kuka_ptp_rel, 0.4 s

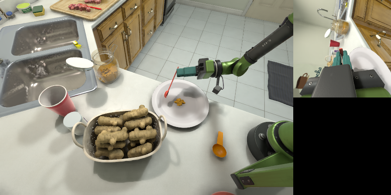R joints 23 40 27 134 90 69 -132, 373 207 104, 39 90 -21, 33 -35 -88, 10. Camera 46 476 533, 51 -19 -84, -35 -94 0

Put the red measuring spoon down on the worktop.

PTP_REL {A1 -8.45, A2 -6.04, A3 -0.54, A4 -2.68, A5 11.24, A6 -15.19, A7 22.23}
GRIP(0.0)
